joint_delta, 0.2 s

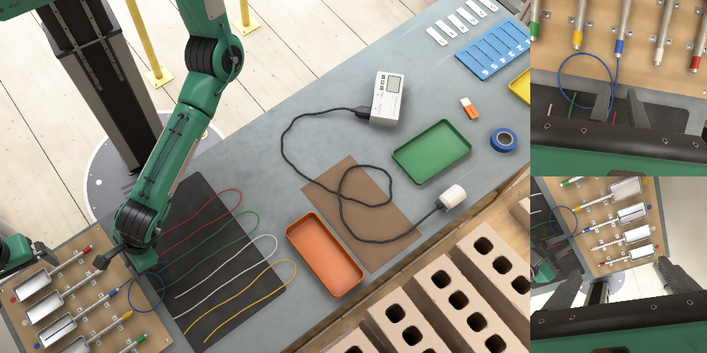R joints 20 42 -33 111 47 -101 39, 487 -296 253, 0 0 -100, 0 -100 0, 110. L joints 28 -1 -62 63 34 -61 -31, 497 -133 47, 6 -34 -94, -99 -16 0, 23. Torso joints 945. Base. Camera 947 32 1252, -38 16 -91, 46 89 -4

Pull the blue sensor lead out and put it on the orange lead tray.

L501498500492503504494500 B500500500
